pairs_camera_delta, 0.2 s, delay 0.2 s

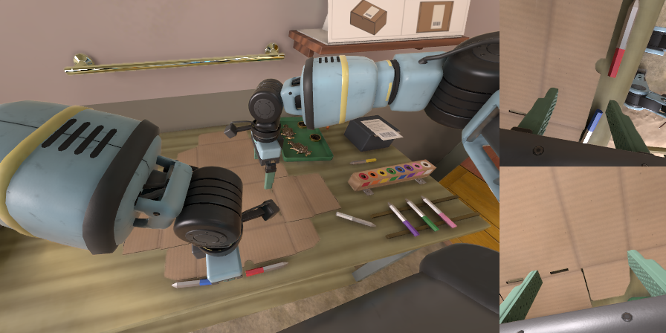R 37 7 525, 0 69 72, -21 -71 68, 110. L -46 182 364, -1 65 76, 22 74 -63, 62. Base. Head -17 46. Camera 431, 0 -70 -72

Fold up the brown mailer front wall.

R: position x=+1 y=+22 z=+24 | L: position x=-2 y=+12 z=+18 rotation rx=+0.0 ry=-3.1 rz=-3.9 | base forward=+0 left=+0 turn_left=+0.0
